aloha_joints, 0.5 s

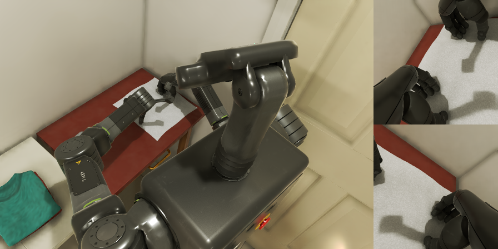R joints 22 17 6 89 20 -74 -8, 537 -347 795, 0 0 -100, 100 2 0, 38, tips 15 20 124, 21 73 125, 4 73 125, -13 74 122, -27 75 109. L joints 64 -9 -88 60 33 -58 56, 508 -184 795, -1 0 -100, -91 42 1, 38, tips 15 -20 124, 21 -73 125, 4 -73 125, -13 -74 121, -28 -76 109. Torso joints 308. Base. Camera -116 290 1699, 41 -51 -76, -66 -74 14
[1.123, -0.164, -1.535, 1.043, 0.579, -1.018, 0.986, 0.40, 0.015, -0.020, 0.124, 0.021, -0.073, 0.125, 0.004, -0.073, 0.125, -0.013, -0.074, 0.121, -0.028, -0.076, 0.109, 0.382, 0.301, 0.112, 1.551, 0.344, -1.293, -0.141, 0.40, 0.015, 0.020, 0.124, 0.021, 0.073, 0.125, 0.004, 0.073, 0.125, -0.013, 0.074, 0.122, -0.027, 0.075, 0.109, 0.308, 0.000, 0.000, 0.000]

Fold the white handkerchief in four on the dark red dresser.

[1.117, -0.168, -1.537, 1.030, 0.577, -1.010, 0.983, 0.31, 0.015, -0.026, 0.124, 0.021, -0.070, 0.125, 0.004, -0.069, 0.125, -0.013, -0.069, 0.121, -0.028, -0.072, 0.109, 0.380, 0.299, 0.111, 1.534, 0.344, -1.279, -0.145, 0.31, 0.015, 0.025, 0.124, 0.021, 0.068, 0.125, 0.004, 0.069, 0.125, -0.013, 0.069, 0.122, -0.027, 0.070, 0.109, 0.308, 0.000, 0.000, 0.000]
